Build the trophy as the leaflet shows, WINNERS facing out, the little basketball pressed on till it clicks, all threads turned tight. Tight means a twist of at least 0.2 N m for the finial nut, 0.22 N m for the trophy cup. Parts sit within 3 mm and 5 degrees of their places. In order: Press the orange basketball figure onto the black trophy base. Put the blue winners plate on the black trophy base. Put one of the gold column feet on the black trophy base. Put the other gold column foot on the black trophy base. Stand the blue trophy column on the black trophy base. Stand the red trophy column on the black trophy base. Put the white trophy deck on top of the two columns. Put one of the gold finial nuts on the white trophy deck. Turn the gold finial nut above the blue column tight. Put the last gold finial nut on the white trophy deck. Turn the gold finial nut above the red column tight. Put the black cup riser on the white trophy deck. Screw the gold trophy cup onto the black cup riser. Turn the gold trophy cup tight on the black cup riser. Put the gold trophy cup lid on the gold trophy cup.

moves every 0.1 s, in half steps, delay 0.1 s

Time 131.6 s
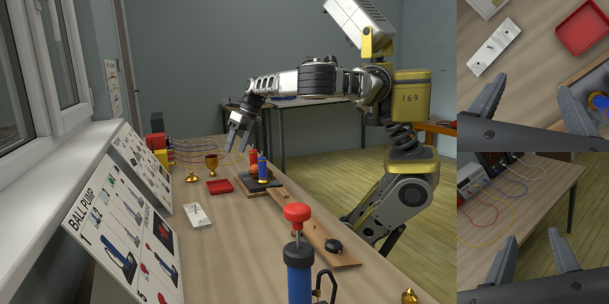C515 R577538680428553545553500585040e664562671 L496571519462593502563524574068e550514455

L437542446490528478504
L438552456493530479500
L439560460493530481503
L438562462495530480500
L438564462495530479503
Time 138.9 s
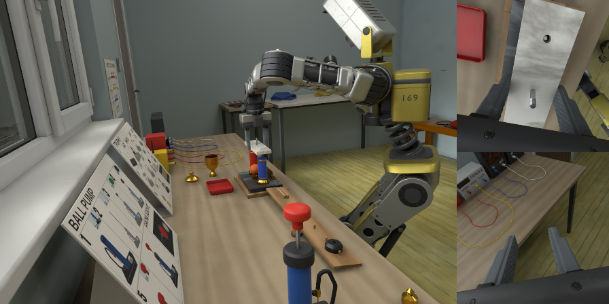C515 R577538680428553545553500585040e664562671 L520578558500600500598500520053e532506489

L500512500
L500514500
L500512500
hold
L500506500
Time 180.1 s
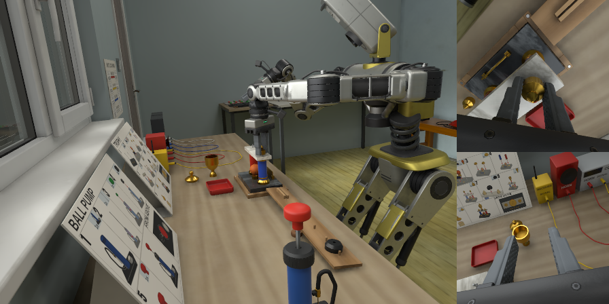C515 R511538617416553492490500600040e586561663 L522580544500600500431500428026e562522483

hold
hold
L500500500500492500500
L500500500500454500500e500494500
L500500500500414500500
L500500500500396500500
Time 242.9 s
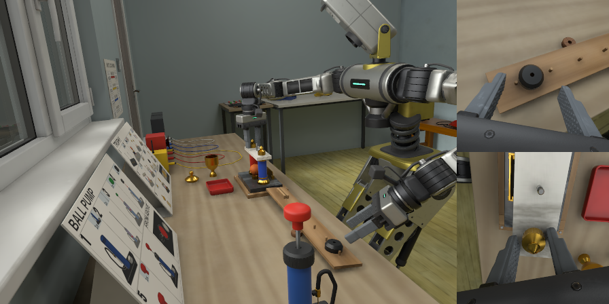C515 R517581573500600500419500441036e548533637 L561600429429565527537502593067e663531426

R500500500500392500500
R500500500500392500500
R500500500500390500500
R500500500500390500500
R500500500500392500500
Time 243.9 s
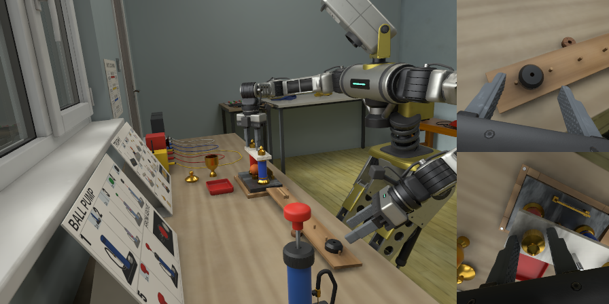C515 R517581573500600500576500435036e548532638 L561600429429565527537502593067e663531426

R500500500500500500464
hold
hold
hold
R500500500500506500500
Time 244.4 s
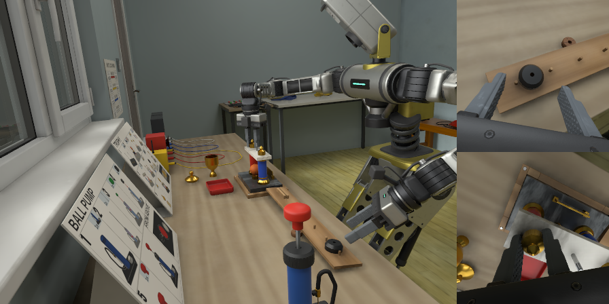C515 R517581573500600500576500435025e548532638 L561600429429565527537502593067e663531426

R500500500500542500500
R500500500500582500500
R500500500500600500500
R498500501500604500500
R498500501500604500500
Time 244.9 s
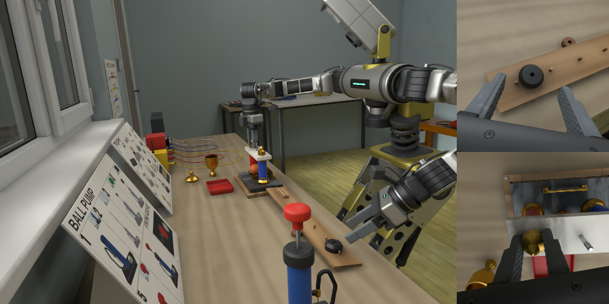C515 R517581573500600500527500404025e548533638 L561600429429565527537502593067e663531426

R499500503500604500500e500496500
R499500503500604500500
R499500503500604500500
R499500503500604500500
R499500503500604500500
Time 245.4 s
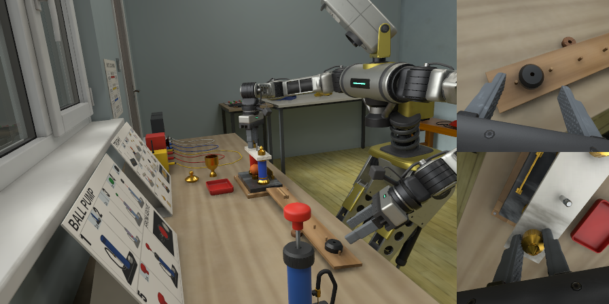C515 R517581573500600500436500423025e548533637 L561600429429565527536502593067e663531426

R499500503500604500500
R499500504500604500500
R499500504500604500500
R499500504500604500500
R501500504500604500500
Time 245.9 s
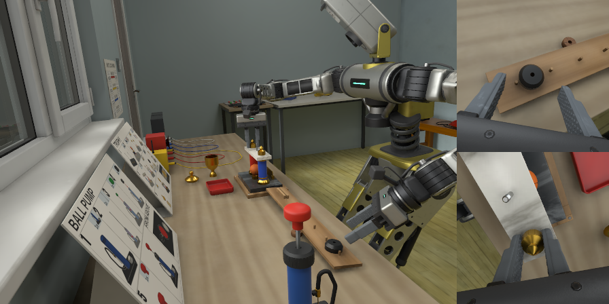C515 R516581573500600500400500508025e548534637 L561600429429565527537502593067e663531426

R501500504500604500500
R501500502500606500500
R501500502500606500500
R500500500500606500500e500498500
R498500501500602500500
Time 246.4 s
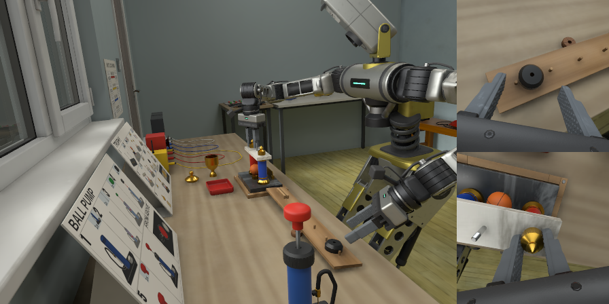C515 R517581573500600500448500586026e549536637 L561600429429565527537502593067e663531426

R498500501500566500500
hold
hold
R499500503500502500500
hold
R499500503500506500500
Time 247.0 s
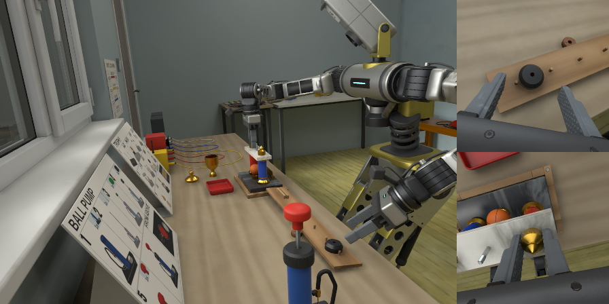C515 R517581573500600500485500599025e549536637 L561600429429565527537502593067e663531426

R499500503500526500500
R499500503500550500500
R499500503500562500500
R499500503502562499500
R501500502502542499500
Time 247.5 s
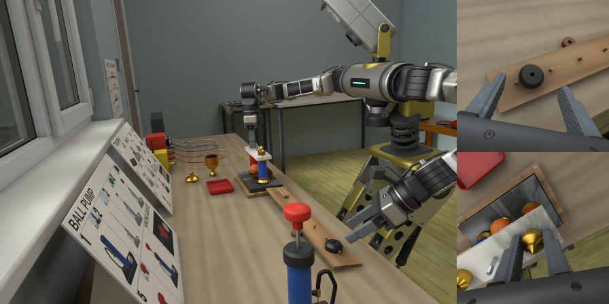C515 R517581573500600499519500598026e549536637 L561600429429565527537502593067e663531426

R501500502500518500500
hold
hold
R501500502500502500511
hold
hold
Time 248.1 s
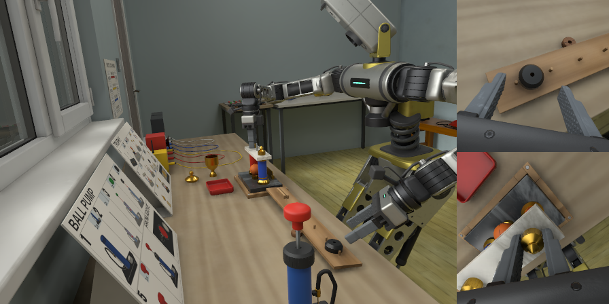C515 R517581573500600500530500595028e549537637 L561600429429565527537502593067e663531426

hold
R500500500500476500500
R500500500500432500500
R500498500500402500500
R500498500500392500500
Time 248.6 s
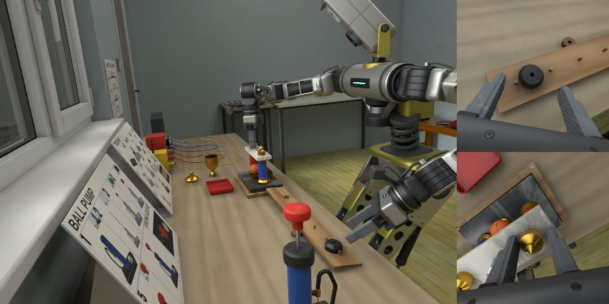C515 R517581573500600500509500600037e549536637 L561600429429565527537502593067e663531426

R500498500500390500500
R500498500500390500500
R500498500500390500500
R500498500500390500500
R500500500500414500500
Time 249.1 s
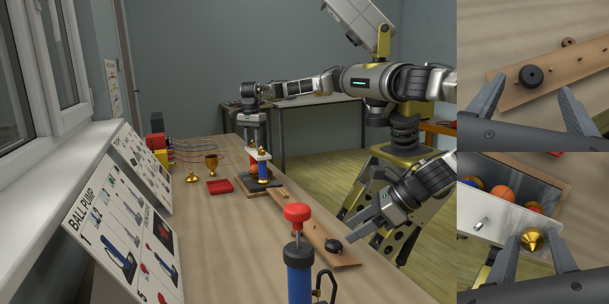C515 R517580573500600500420500560037e549535637 L561600429429565527537502593067e663531426

R500500500500458500500
hold
hold
hold
R500474500 L497500497500514500500
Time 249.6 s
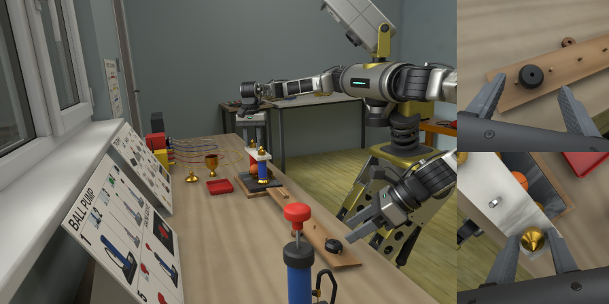C515 R517580573500600500403500525037e549534637 L561600429429565527537502593067e663531426

R495448504500502500507 L496500495498528501500e473496488
R473438514500506500500 L494498494498532501500
R446444527500512500517 L494500496498534501500
R425462539500518500500 L494498494498534501500
R412486545500522500527 L495500493498534501500
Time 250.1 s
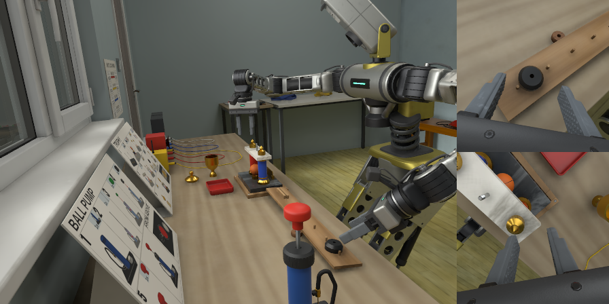C515 R509567577500600500405500531051e548529636 L560600428438565543559503581067e656530423

R410516546500524500500 L494498494496534501500
R414540545501522502509 L495500493496532499500
R420556543501522502500 L495500493497530499500
R423564540501522502508 L496500495500526500500
R428566536501520502500 L497500497500516500500
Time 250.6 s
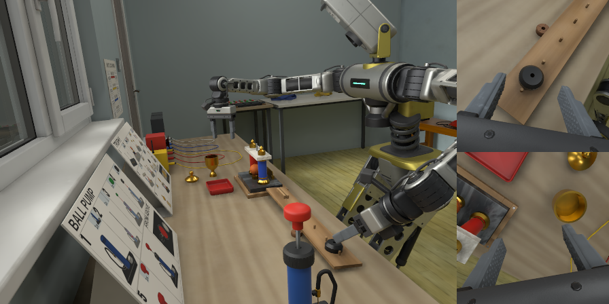C515 R486575590501600500414501551081e545529631 L558600426453566558580505559067e642527421

R437564532501518502504 Le494506500
R454548525501514502500 L500500500500502500500
R471532514501510502500
R485516505
R492510503
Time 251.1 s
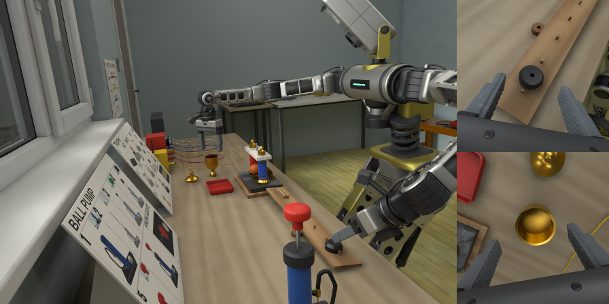C515 R474587596500600500421501562085e542533619 L558600426456566561583505555067e639528420

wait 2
R500500500
hold
L499502503500500500493
L491516512
L483530523500500500491
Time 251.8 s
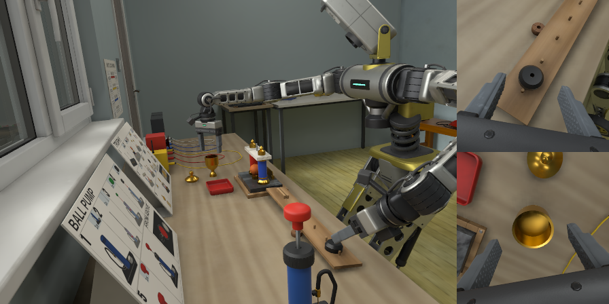C515 R473588597500600500421500562085e542533618 L558600426456566561583505555065e639527420

L479536526e475510502
L479532526e478514503
L484528522e484514501
L487522517e488510502
L493512509
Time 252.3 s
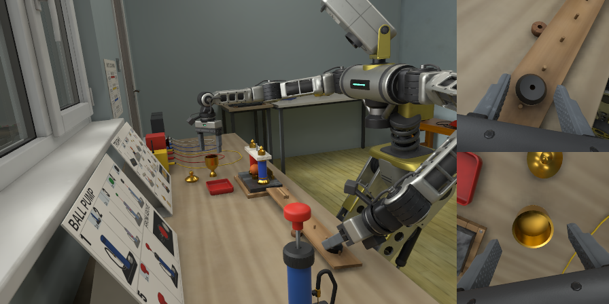C515 R473588597500600500421500562085e542533618 L553608432456566561583505555056e632530420

hold
hold
L500500500500500500460
L500500500500500500460
L500500500500500500460
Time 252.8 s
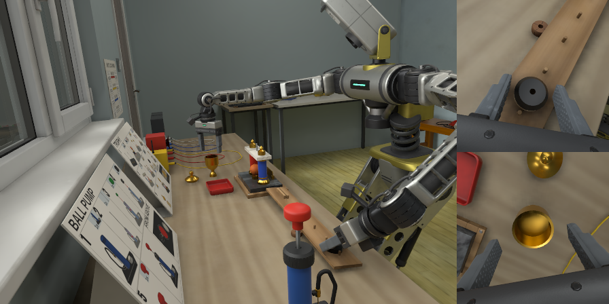C515 R473588597500600500421500562085e542533618 L552610433456566561583505555054e632531420

L500500500500500500490
L500498500500500500490
L502484499500500500490
L502468499
L502454499
L502448499
